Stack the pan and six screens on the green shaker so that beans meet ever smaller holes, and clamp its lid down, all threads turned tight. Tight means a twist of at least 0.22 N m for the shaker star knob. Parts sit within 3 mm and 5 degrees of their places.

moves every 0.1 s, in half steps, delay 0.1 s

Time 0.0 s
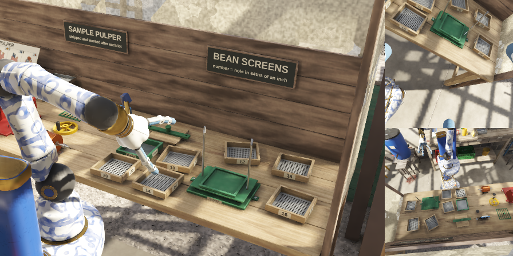C528 R475661517537567565588497453142t500418647i571541647m429541647e383617521

hold
R500498500t500506500i495497500m505497500
R500496500t500512500i490494500m510494500
Rt500511500i490494500m510494500
Rt500509499i491495499m509495499
Rt500506500i491495500m509495500
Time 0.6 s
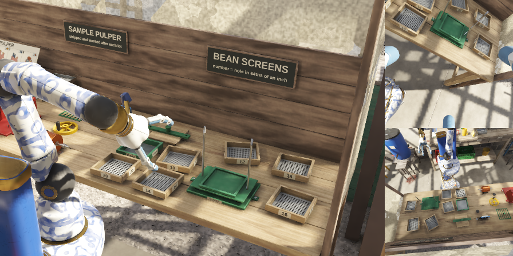C528 R475660517537567565588497453124t500430647i561535647m439535647e383617521

Rt500505500i490495500m510495500
Rt500506500i490494500m510494500
Rt500507500i490494500m510494500
R505502504497498501500t500508500i490494500m510494500
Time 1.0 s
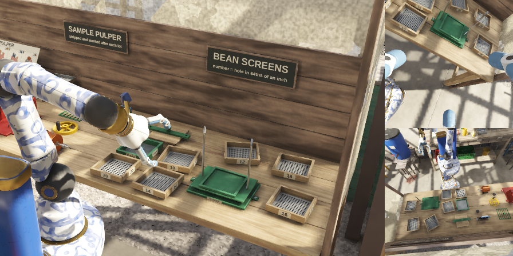C528 R475660517537567565588497453102t500437647i549529647m451529647e383617521

R513508511492490504500t500508500i490494500m510494500
R527518525487480506500t500508500i490494500m510494500
R543530541480470508500t500508500i490494500m510494500
R553540560473458509500t500509500i489494500m511494500
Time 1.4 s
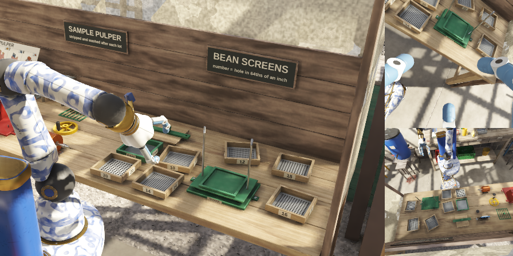C528 R479663521528572563593497462077t500447647i538522647m462522647e391615520

R561550579467448509500t500510500i489494500m511494500
R564560604461438507500t500512500i489494500m511494500
R564570629457428506500t500512500i495497500m505497500
R554580656456418503500t500512500i495497500m505497500e622514557
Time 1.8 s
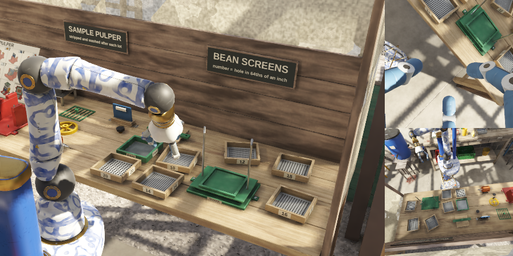C528 R491675539500588548600499503050t500460647i526515647m474515647e414614523

R539590680458412500500t500513500e615528588
R517600706459404496500t500504499i493496498m507496498e600542619
R489610719462402493500t500514494i480488490m520488490e576554636
R459616725467402490500t500502499i499499499m502499499e549566647
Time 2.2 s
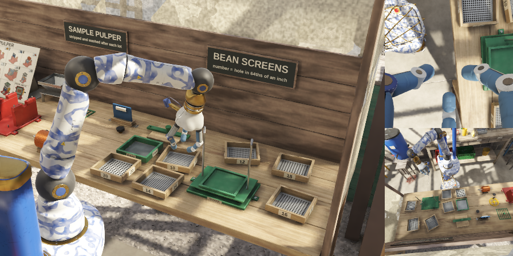C528 R497694576479597511578510562034t500472646i520512646m480512646e436623545

R426620722472404490500t500511497i491495496m509495496e518574651
R399620708476406489500t500497503i511506505m489506505e489580647
R380616686480412491500
R369610657484422490500
